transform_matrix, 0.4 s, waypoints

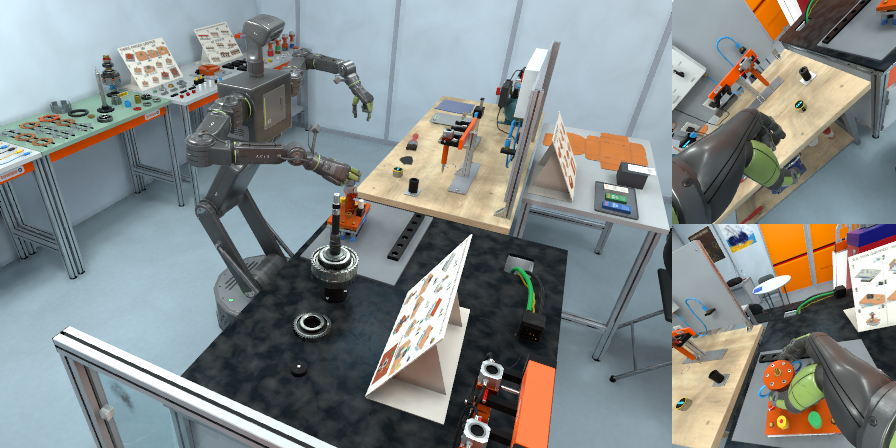R 528 -204 1089, 14 80 -58, 98 -18 -2, 44, tips 14 16 124, 23 77 125, 5 73 125, -10 43 56, -22 41 51. L 316 397 1067, 0 0 -100, -99 17 0, 34, tips 15 -13 124, 15 -80 125, 6 -43 74, -10 -40 66, -21 -39 60. Base. Camera 1114 -1576 1834, -35 77 -54, 90 44 3
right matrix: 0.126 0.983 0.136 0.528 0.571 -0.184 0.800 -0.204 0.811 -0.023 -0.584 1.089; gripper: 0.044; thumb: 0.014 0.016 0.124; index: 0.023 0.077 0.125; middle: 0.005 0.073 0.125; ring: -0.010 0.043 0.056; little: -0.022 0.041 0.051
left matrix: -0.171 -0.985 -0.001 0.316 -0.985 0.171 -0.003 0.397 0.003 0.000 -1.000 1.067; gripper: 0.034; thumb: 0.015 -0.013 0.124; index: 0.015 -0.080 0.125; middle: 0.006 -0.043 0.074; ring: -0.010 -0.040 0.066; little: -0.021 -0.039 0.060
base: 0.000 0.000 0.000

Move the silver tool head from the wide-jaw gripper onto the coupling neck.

right matrix: 0.126 0.983 0.136 0.528 0.571 -0.184 0.800 -0.204 0.811 -0.023 -0.584 1.079; gripper: 0.030; thumb: 0.019 0.040 0.119; index: 0.022 0.062 0.123; middle: 0.006 0.064 0.122; ring: -0.010 0.042 0.056; little: -0.021 0.041 0.052
left matrix: -0.171 -0.985 0.000 0.316 -0.985 0.171 -0.004 0.397 0.004 -0.001 -1.000 1.067; thumb: 0.016 -0.013 0.124; index: 0.016 -0.080 0.125; middle: 0.006 -0.044 0.075; little: -0.021 -0.039 0.059
